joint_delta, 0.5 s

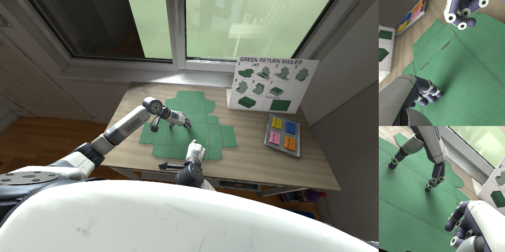R joints -8 3 -58 119 -46 -84 53, 342 33 774, 21 -1 -98, 98 -5 21, 29, tips 17 16 108, 16 77 108, 6 44 75, -10 40 66, -21 39 60. L joints 24 35 -36 99 67 -69 -53, 488 134 757, 11 1 -99, -12 99 -1, 85, tips 15 2 125, 21 -98 126, 4 -98 125, -12 -99 122, -28 -99 105. Torso joints 678. Base. Head 10 57. Camera 116 12 1376, 54 9 -84, 17 -99 0

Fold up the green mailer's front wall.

R499504503484502515513498t500501498i500498500m500500499r500500500l501500500 L500496495490497501497497t500498501i500501500m500499500r500505500l501503502 T499 B500500500 E501499
